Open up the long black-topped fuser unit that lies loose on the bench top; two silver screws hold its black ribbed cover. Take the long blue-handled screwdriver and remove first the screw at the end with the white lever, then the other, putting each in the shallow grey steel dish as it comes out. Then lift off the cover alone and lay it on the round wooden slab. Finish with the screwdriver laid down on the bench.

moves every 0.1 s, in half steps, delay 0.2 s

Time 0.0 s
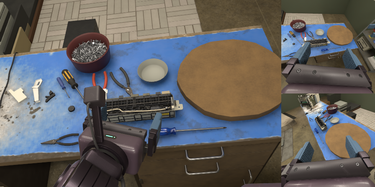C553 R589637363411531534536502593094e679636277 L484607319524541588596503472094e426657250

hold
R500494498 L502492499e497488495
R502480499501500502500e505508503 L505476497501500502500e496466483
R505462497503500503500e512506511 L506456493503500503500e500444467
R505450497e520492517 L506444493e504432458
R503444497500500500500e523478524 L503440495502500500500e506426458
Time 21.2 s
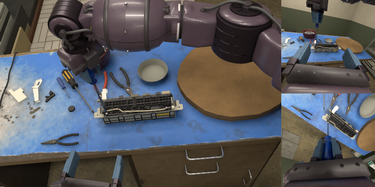C553 R452637368500600500573500568023e537594353 L461640314516500599599501484094e450655183

R500500498500600500500
R500500498500602500500e500512500
R500500500500602500500
R500500500500602500500
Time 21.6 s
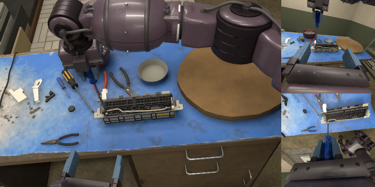C553 R452637368500600500600500501023e537594353 L461640314516500599599501484094e450655183

R498498500500602500500
R500500498500600500500
R500500500500600500500
R502498500500594502500 L500500500
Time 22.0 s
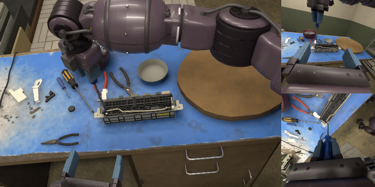C553 R452637368500600500573500431023e536596352 L461640314516500599599501484094e450655183

R502498500500560502500
R502500500500522500500
hold
R498500500
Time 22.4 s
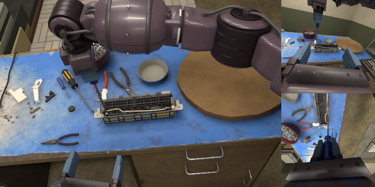C553 R452636368500600500518500402023e537597353 L461640314516500599599501484094e450655183

hold
hold
R500506502
R500512502
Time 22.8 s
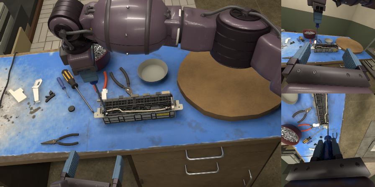C553 R452637368500600500517500401023e537597352 L461640314516500599599501484094e450655183

R500516502
R500514500
R500512500
hold
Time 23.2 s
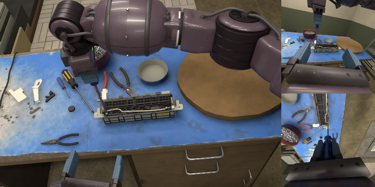C553 R452638369500600500517500401023e536598352 L461640314516500599599501484094e450655183

hold
R500512500500456500500
R500512500500410500500
R500512500500392500500
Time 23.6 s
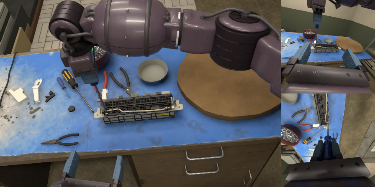C553 R452638368500600500517500401023e536598352 L461640314516500599599501484094e450655183

R500512502498390500500
R502512499500388500500
R500512500500388500500
R499512498500388498500
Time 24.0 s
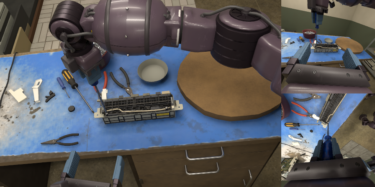C553 R452638368500600500571500429023e536596352 L461640314516500599599501484094e450655183

R497512497500390498500
R500512498500390500500
R503512503498388501500e505508503
R500512502498388500500e504508501
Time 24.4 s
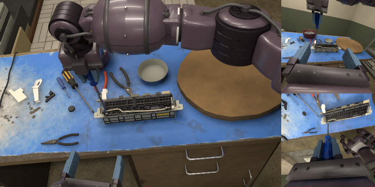C553 R452638368501600501600499503023e536595352 L461640314516500599599501484094e450655183

R500512498500388500500e501504502
R499512498500388500500
R500512500498388500500
R498512500498390500500
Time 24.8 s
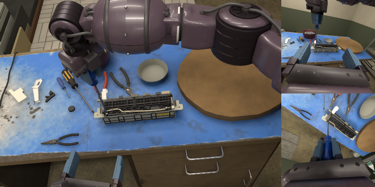C553 R452638368501600501559499581023e537595353 L461640314516500599599501484094e450655183

R498512500498390500500
R502512500498388501500
R502512500498388501500
R500512500498388500500
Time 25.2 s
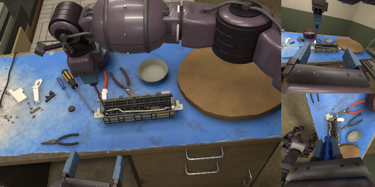C553 R452638368501600501482499598023e537593353 L461640314516500599599501484094e450655183

R500512500498388500500
R500512500498388500500
R500512500498390500500
R496512499499390498500
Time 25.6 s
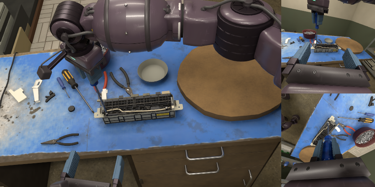C553 R452638368500600501422499562023e537592353 L461640314516500599599501484094e450655183

R496512499499388498500
R496512499499388498500
R500512500498388500500
R500512500498388500500
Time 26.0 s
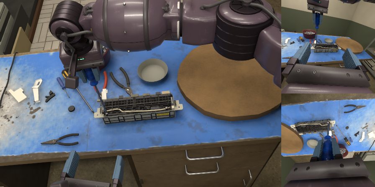C553 R452638369500600501403501476023e537591353 L461640314516500599599501484094e450655183

R500512502498396500500
R500512498500434500500
hold
hold
